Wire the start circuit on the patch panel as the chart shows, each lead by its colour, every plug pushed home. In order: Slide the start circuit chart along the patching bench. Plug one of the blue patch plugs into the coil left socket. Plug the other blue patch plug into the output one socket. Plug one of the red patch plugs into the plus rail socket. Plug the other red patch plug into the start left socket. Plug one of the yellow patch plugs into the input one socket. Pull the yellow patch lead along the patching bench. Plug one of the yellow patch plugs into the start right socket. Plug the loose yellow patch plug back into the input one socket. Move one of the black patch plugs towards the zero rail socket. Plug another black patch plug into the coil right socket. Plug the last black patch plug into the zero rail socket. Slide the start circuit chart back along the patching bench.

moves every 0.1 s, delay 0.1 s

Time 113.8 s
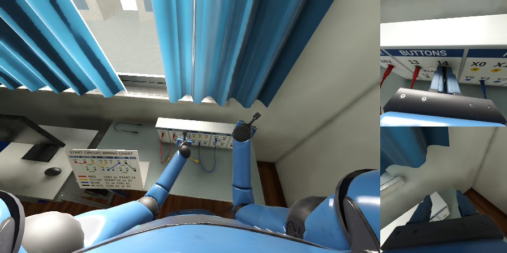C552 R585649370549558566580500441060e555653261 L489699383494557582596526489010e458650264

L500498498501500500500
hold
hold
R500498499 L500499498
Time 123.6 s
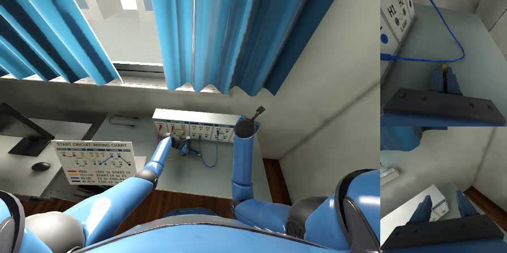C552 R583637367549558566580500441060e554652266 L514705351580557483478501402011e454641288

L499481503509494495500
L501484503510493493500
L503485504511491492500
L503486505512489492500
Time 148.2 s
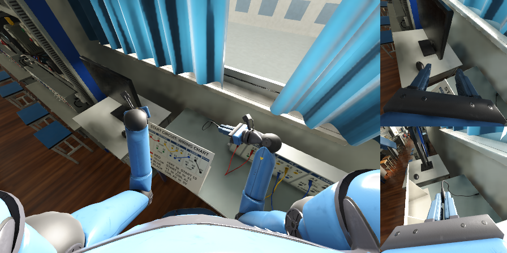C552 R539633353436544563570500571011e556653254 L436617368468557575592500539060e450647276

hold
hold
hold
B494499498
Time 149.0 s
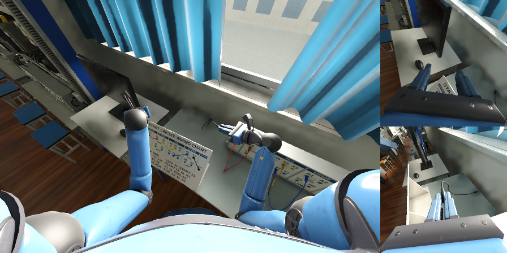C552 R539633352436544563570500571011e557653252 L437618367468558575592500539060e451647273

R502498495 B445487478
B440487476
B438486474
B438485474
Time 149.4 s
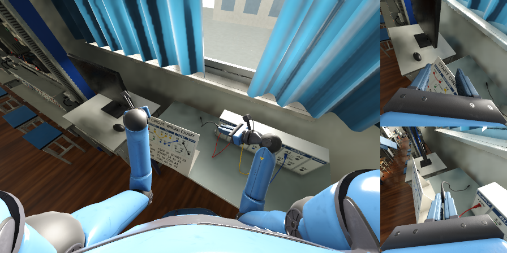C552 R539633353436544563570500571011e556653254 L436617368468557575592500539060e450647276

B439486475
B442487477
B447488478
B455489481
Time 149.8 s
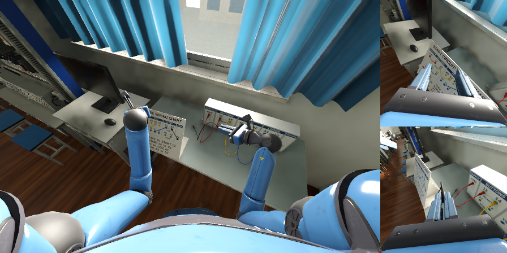C552 R539633353436544563570500571011e556654254 L436617368468557575592500539060e450647276

B465491486
B475494490
B486497494
hold
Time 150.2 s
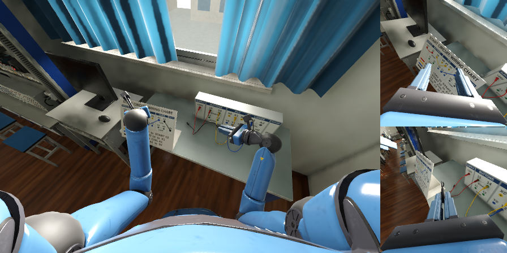C551 R539633353436543563570500571011e556654255 L436616368468557576592500539060e450647277

hold
hold
hold
hold
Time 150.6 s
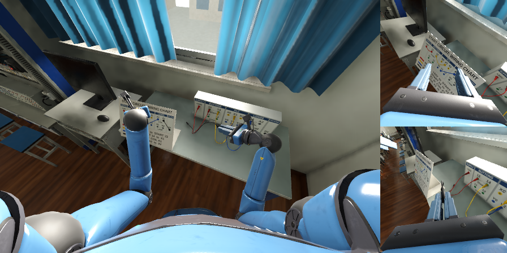C552 R539633352436544563570500571011e557653253 L436617368468557575592500539060e451647275

hold
hold
hold
hold
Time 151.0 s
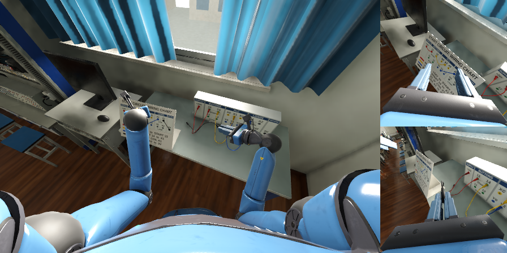C552 R539633353436544563570500571011e556653254 L436617368468557575592500539060e450647276

hold
hold
hold
hold
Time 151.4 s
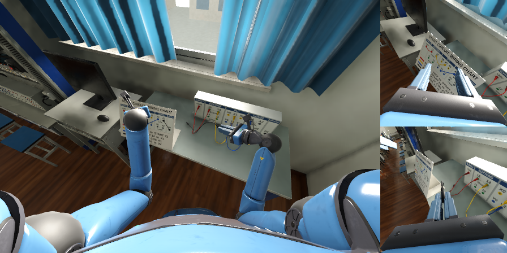C552 R539633353436544563570500571011e556653254 L436617368468557575592500539060e450647276

hold
R503489492502497503500
R507479484504494505500
R513475477505492506500
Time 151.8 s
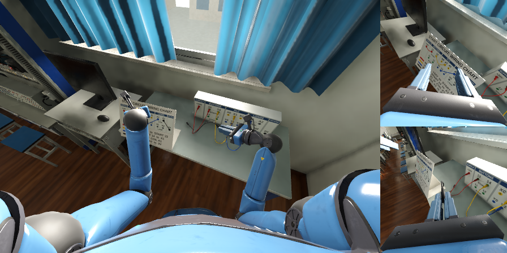C552 R540631351434542563569500572011e556653254 L436617368468557575592500539060e450647276

R519475473505493506500
R527481472504496504500
R533488473502500502500
R538495476501505501500
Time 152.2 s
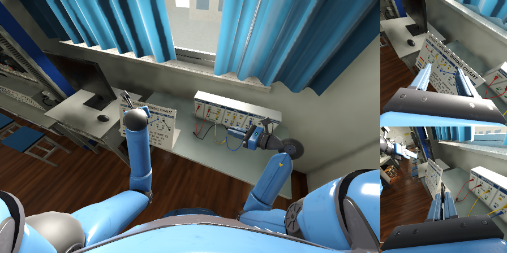C552 R548621340426532559563500578011e558653254 L436617368468557575592500539060e450647276

R541501478500509500500
R543504479500512500500
R544505480499514500500
R545507481499515499500
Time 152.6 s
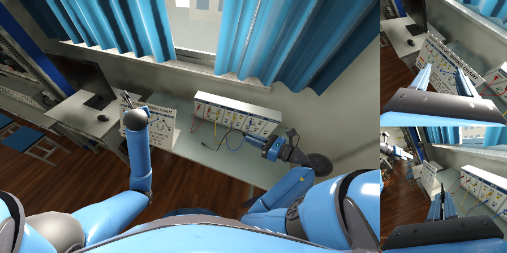C552 R566621330434531568572500570011e558654251 L436617368468557575592500539060e450647276

R546508482499516499500
R546509482499517499500
R546509482499518499500
R547511482498518499500
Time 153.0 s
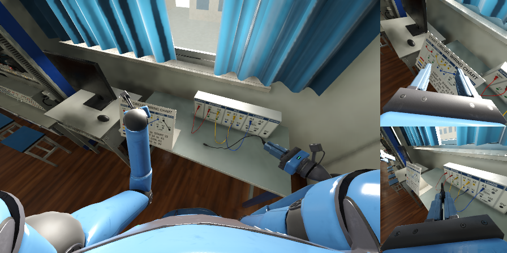C552 R586624322452532581586500551010e556654249 L436617368468557575592500539060e450647276

R546513482498518499500
R544517483497516499500
R541522486496513499500
R535529491495509499500
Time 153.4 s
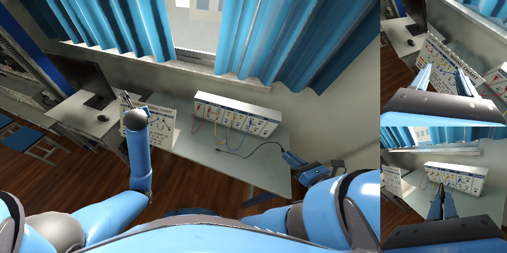C552 R605630314474535590596500528010e556654249 L436617368468557575592500539060e450647276

R529536496494504499500
R522541503493499498500
R516544508491496497500
R513546511490494497500
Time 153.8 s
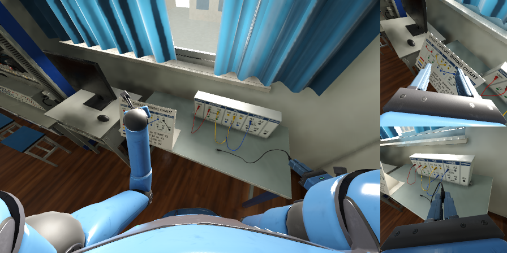C552 R618645313480543588598500522010e559654249 L436617368468557575592500539060e450647276

R511546512491493497500
R509546512491491497500
R509546511491490497500
R508546509492489497500
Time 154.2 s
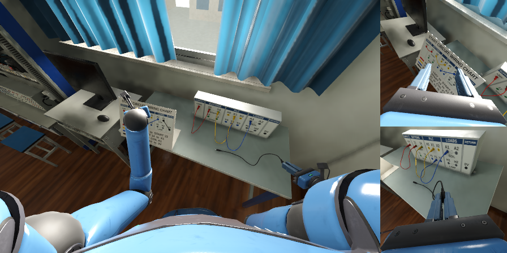C552 R623665318472555579594500533010e565653251 L436617368468557575592500539060e450647276

R507546507493488496500
R506543504494487496500
R504540501494486497500
R503534499495485497500
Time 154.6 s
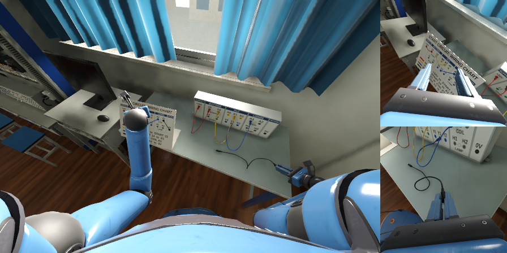C552 R626685321461564566586500550011e574651255 L436617368468557575592500539060e450647276

R502529497497483497500
R501524496498483498500
R501520496498483498500
R501517496499482498500
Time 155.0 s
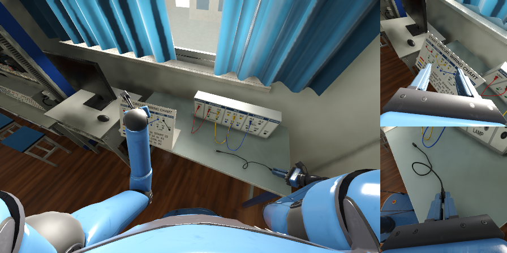C552 R627699320449569552571500570011e583648260 L436617368468557575592500539060e450647276

R500515497499483499500
R500513497499485499500
R500510497499487499500
R500506498500491499500
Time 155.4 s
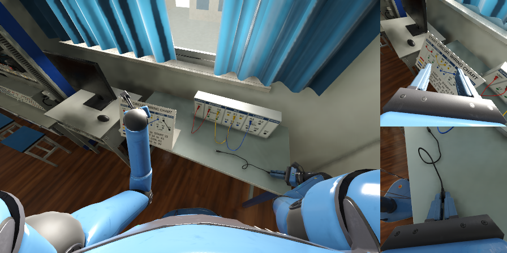C552 R627707319438570535549500587011e594642267 L436617368468557575592500539060e450647276

R500503498500495499500
R500502499500498500500
R500500500500499500500
hold
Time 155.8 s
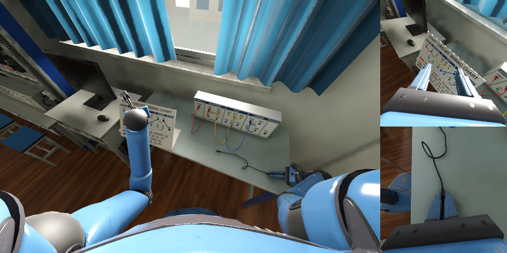C552 R627708318436571530543500590011e596641268 L436617368468557575592500539060e450647276

hold
hold
hold
R501500499
hold
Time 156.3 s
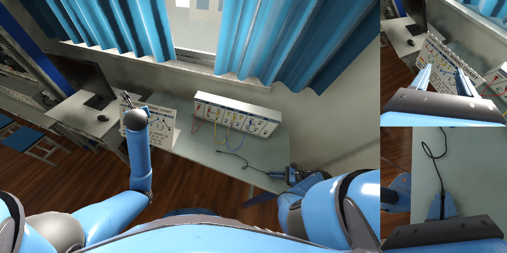C552 R627708318436571530542500591011e596641268 L436617368468557575592500539060e450647276

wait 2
R500499500500500500519
hold
R500500500
hold
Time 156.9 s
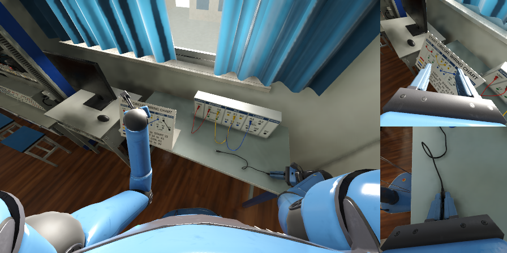C552 R627708318436571530542500591025e596641268 L436617368468557575592500539060e450647276

hold
hold
R502496499
R507489497
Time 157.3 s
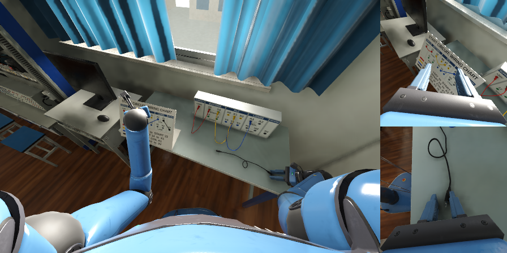C552 R627708318436571530542500591030e596641268 L436617368468557575592500539060e450647276

R507484498500500500530
R502484503501500499500
R492487510501499499500
R480490519502498499500
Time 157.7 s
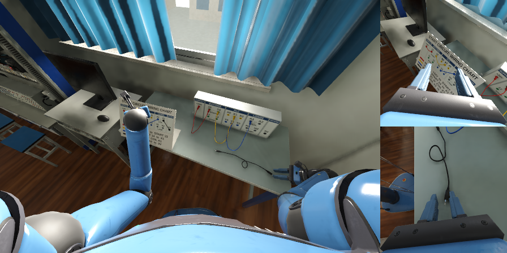C552 R629702319437571530542499591030e596641268 L436617368468557575592500539060e450647276

R470492526503498500500
R462495529503497501500
R458495530503497501500
R456494529503497502500
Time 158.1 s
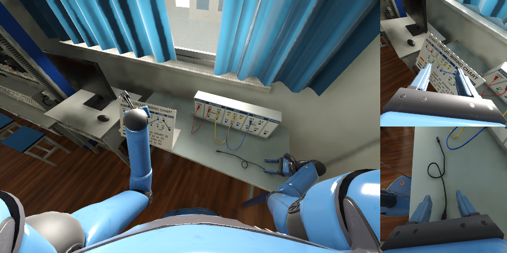C552 R615699330436570530538495592060e588645269 L436617368468557575592500539060e450647276

R456493527502496503500
R455493525501496504500
R454493525501496504500
R453492524501496505500
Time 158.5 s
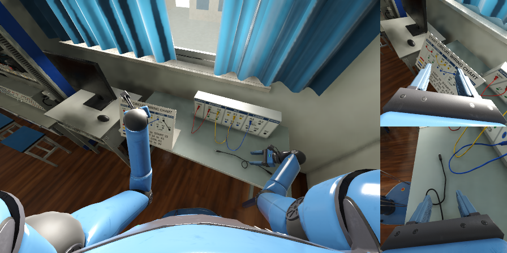C552 R595696342431567528533495594060e579647271 L436617368468557575592500539060e450647276

R453491522501495506500
R453490521500495506500
R455492519499495506500
R458496516499496505500
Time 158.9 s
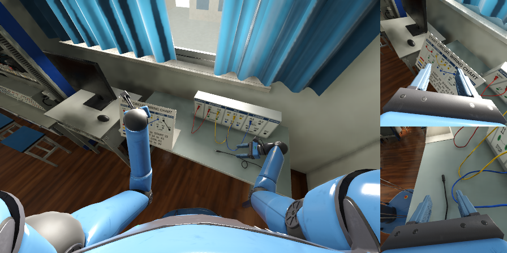C552 R574692351424561522526497596060e573648273 L436617368468557575592500539060e450647276

R466501513499497504500
R474505508499498503500
R484507505
R491507502
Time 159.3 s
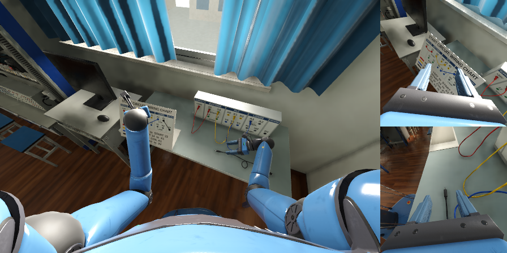C552 R560693356420558518522500598060e570648276 L436617368468557575592500539060e450647276

R496504501
hold
hold
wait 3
R495506501500501500470
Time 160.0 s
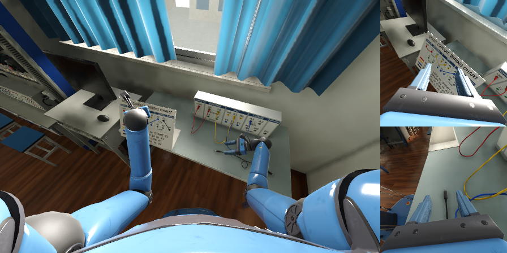C552 R559695357420558518522500597060e569648276 L436617368468557575592500539060e450647276

R490512503
R486516504501502500500
R485517504501503500500
R486517503500503500500
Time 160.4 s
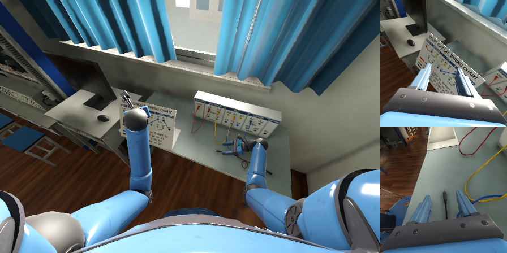C552 R555699358421557520524500597055e568648276 L436617368468557575592500539060e450647276

R489515503
R493512502
R496509501
R498506501500501500500
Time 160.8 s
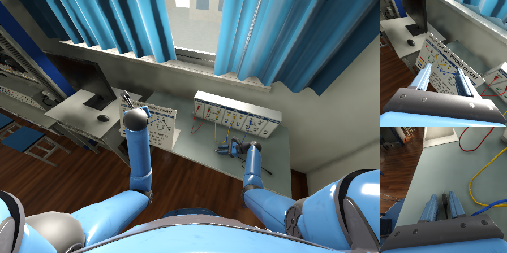C552 R550706359421557521526500597030e566648276 L436617368468557575592500539060e450647276

R499503500
hold
R500501500500500500470
hold
